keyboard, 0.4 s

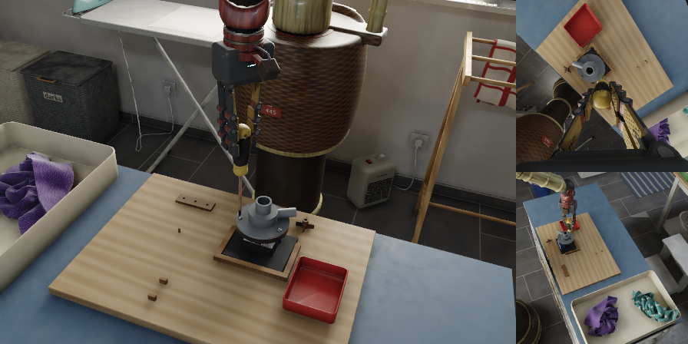R -11 470 746, 0 100 0, -84 0 -54, 31. Camera 759, 2 59 81, 100 -4 0

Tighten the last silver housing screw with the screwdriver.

> a1 r1 s3 q52 x31
